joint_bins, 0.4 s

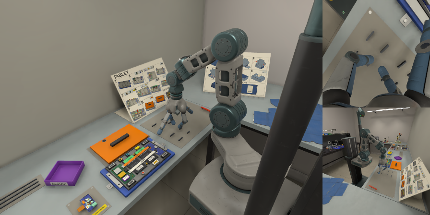R joints 30 -39 -1 135 1 46 3, 464 -46 875, 0 -1 -100, 100 9 0, 21, tips 0 -21 157, 124 0 138, 0 20 157, -124 0 138. Torso joints 537. Base. Camera -138 514 1473, 68 -52 -52, -63 -78 -4

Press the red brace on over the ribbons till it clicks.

95 105 129 126 128 129 179 37 128 128 128 128 128 128 128 128 128 128 128 128 128 128 128 128
